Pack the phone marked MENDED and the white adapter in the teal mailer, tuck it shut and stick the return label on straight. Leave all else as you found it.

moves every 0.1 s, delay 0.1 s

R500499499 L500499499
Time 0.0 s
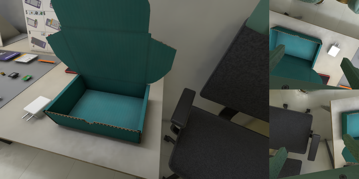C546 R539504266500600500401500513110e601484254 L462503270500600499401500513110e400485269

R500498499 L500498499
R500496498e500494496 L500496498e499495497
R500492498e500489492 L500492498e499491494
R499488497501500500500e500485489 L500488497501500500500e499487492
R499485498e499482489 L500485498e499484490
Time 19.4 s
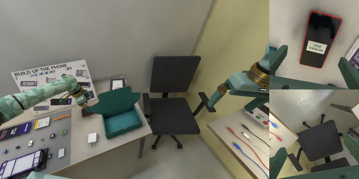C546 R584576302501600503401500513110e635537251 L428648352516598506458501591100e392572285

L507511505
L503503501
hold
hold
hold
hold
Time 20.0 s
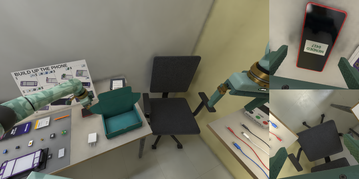C546 R584576302500600503401500513110e635537252 L430652353516598507458501591100e395574287

L500501500
L501503501
L502504501
L501504500
L501505500
L501505500500501501500
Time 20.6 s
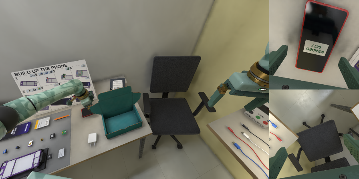C546 R584576302500600503401500513110e635537252 L431654354516598507458501591100e396575287

L501505500
L501504501
L501504501
L501505500501501500500
L501505500
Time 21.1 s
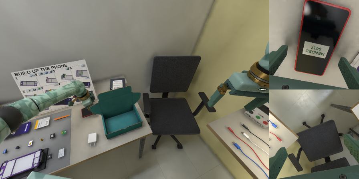C546 R584576302500600503401500513110e635537252 L431656354515599507459500591100e398576288

L501505500
L500505500
L500505500
L500504500
L500504500
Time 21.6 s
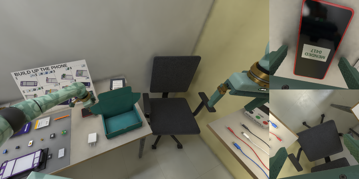C546 R584576302500600503401500513110e635537252 L432659354516599507459500591100e400578288

L500505499
L500505499
L500505500
L500500500
hold
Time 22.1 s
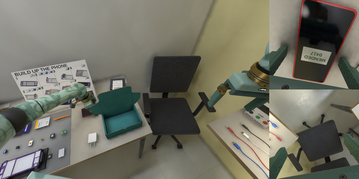C546 R584576302500600503401500513110e635537252 L431661355516599507459500591100e400578288

hold
hold
hold
hold
L500499500
L500499500500500500460
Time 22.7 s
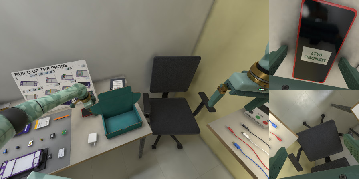C546 R584576302500600503401500513110e635537252 L432661354515599507459500591100e400578288

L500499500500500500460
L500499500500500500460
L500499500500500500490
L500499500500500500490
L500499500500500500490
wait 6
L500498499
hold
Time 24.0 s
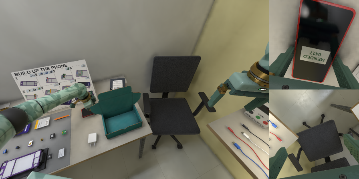C546 R584576302500600503401500513110e635537252 L432661354516599507459500591074e400578288

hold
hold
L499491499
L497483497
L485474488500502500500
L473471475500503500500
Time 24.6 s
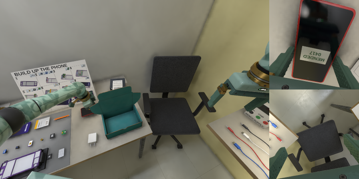C546 R584576302500600503401500513110e635537251 L431656353515599507460500591075e395575286

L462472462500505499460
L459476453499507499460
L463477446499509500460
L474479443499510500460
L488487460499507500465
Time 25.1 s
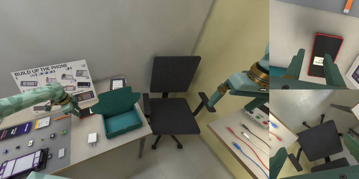C546 R584576302500600503401500513110e635537252 L412642331516599506471499596020e373558265

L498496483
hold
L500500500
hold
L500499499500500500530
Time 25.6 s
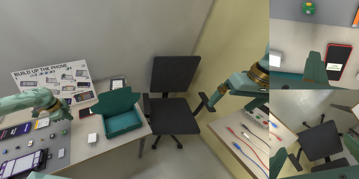C546 R584576302500600503401500513110e635537251 L411640324516599505475500597000e371555262

L503497505500499500500
L509492515500497500540
L519497532500496500540
L529508550500494500540
L533524556500493500529
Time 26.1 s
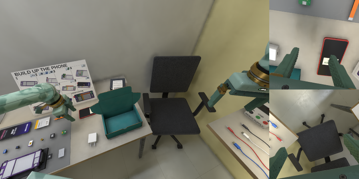C546 R584576302501600503401500513110e635537252 L416639334516599505470500595083e378563272

L530539550500494500500
L520539532501495500500
L508529513
L500516502
hold
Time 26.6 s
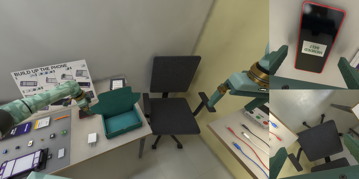C546 R584576302500600503401500513110e635537252 L426655351516598506462501593099e394576284

hold
hold
hold
L500501499
L501503499
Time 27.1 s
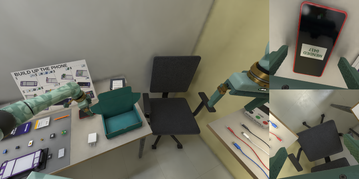C546 R584576302500600503401500513110e635537252 L426656351516598507462500593099e394576284

L502504499
L501505499
L500505499
L500505499
L500505500
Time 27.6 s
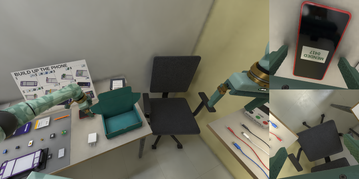C546 R584576302500600503401500513110e635537252 L427659351516598507462500593099e395578284

L500505500
L500505500
L500505500
L500505500
L500499500
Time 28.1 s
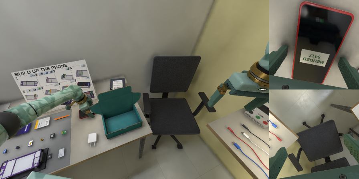C546 R584576302500600503401500513110e635537252 L427661351516598507462500593099e396579285

hold
hold
hold
hold
L500500500
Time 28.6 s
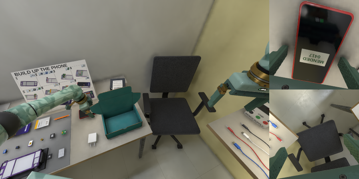C546 R584576302500600503401500513110e635537252 L427661351516598507462500593099e396578284

L500500500
hold
L501499500500500500494
hold
L500499500500500500494
hold
L499499499500500500494
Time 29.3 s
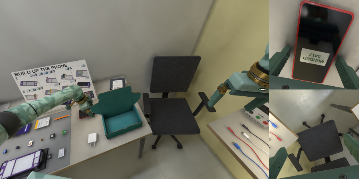C546 R584576302500600503401500513110e635537252 L427661351516598507462500593088e396578284

hold
L500500500500500500494
hold
L500499500500500500494
L500499499
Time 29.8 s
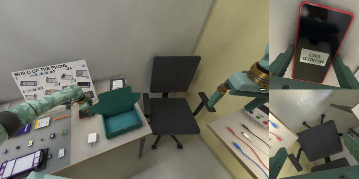C546 R584576302500600503401500513110e635537252 L427661351516598507462500593074e396578284

hold
hold
L500499500500500500494
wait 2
L500491499
L498482497
L490473484500501500500
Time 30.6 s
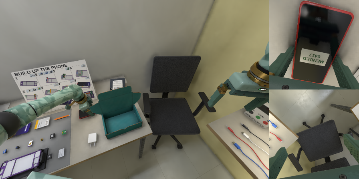C546 R584576302500600503401500513110e635537251 L427658351516598507462500593074e394577283

L480468468500503500500
L473467453500505500500
L473470444499506500500
L481471439499507500500
L495471438498509500500
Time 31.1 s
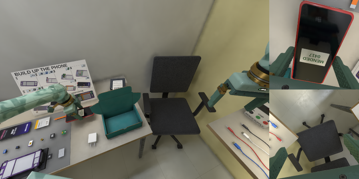C546 R584576302500600503401500513110e635537252 L416643330516599507469498595074e374559265

L520475445498511500500
L543481456499512500500
L559490472499511500500
L567495487499509499500
L570499496499508499500
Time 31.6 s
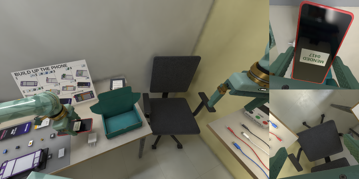C546 R584576302500600503401500513110e635537252 L435633308516599503487500599074e373560265

L571500501500508500500
L571501505500508500500
L571501507500507499500
L570501507501506499500
L570501507501507499500
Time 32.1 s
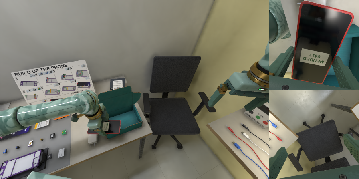C546 R584576302501600503401500513110e635537252 L472634310517599499501501600074e399579286

L569500507500507499500
L565498507500506499500
L550497505501505499500
L533498502501503499500
L515499501
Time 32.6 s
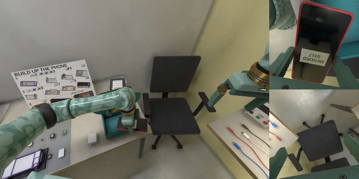C546 R584576302500600503401500513110e634537251 L504634313517599498512500599074e426583298

L504499500
L499499500500500500500
hold
B500500501
B500500508
B501499521
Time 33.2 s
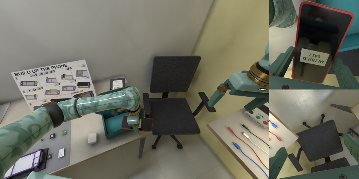C546 R584576302500600503401500513110e634537252 L507634314517598498513500599074e427583298

B501498536
B501498549
B501498559
B502497568
B502497572
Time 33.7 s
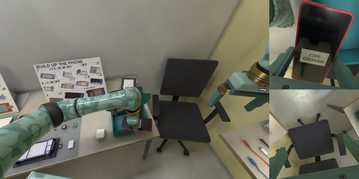C546 R584576302500600503401500513110e634537255 L507634314517598498513500599074e425583296

B502497573
B501497570
L500499499 B501498564
B501498554
B501498542
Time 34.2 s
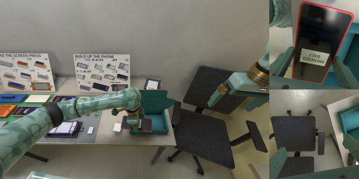C546 R584576302500600503401500513110e634537254 L507634314517598498513500599074e426583297

B501499528
B501500513
hold
hold
hold
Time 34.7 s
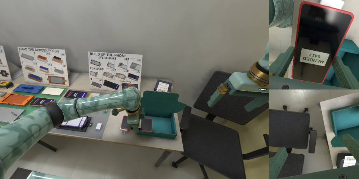C546 R584576302501600503401500513110e635537252 L507634313517598498513500599074e427583298

L513501501 B500500500
L529503503
L551505506
L564506508
L557505506
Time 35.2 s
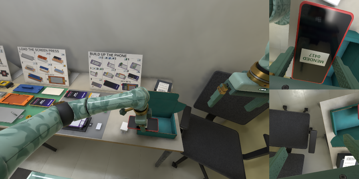C546 R584576302501600503401500513110e635537252 L523636316517599497513501599074e447584300

L539502503
L518500502
L505499501
hold
hold
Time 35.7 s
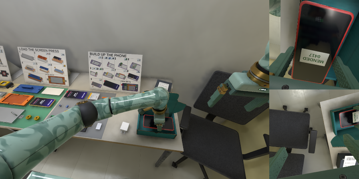C546 R584576302501600503401500513110e635537252 L537638317517598498513500599074e458583299

L500504503
L498510507
L497518510
L497525512
L499532508
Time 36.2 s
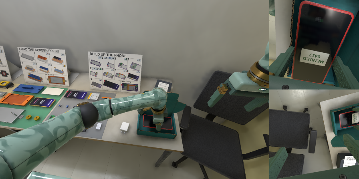C546 R584576302500600503401500513110e635537252 L536644321517599498513500599074e459584297

L499534503
L500528500
L500520500
L499513499
L499508499
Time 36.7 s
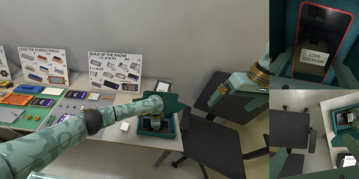C546 R584576302500600503401500513110e635537252 L536658322517599498513500599074e463588293

L500503500
L500501500500500500510
L500500500500500500509
hold
hold
